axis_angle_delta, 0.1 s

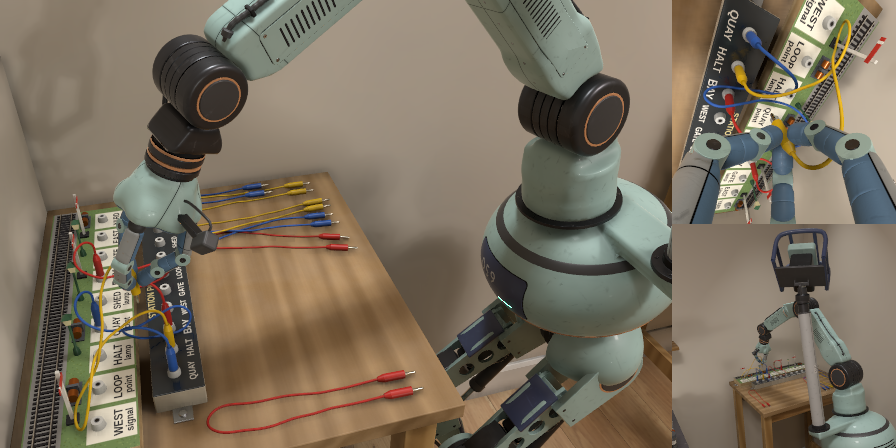R 614 115 152, 40 -4 -91, 91 -6 41, 6, tips 0 -10 145, 11 5 146, -10 4 146. Base. Camera 557 744 612, -24 -80 -55, -96 29 0

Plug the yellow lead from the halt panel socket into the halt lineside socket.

position: 4.7 -0.2 -1.4; rotation: -0.09 -0.93 -0.37 2.7; gripper: 0.0; thumb: 0.0 0.5 -0.3; index: -1.4 -0.5 -0.8; middle: 1.4 -0.4 -0.7
base: 0.0 0.0 0.0
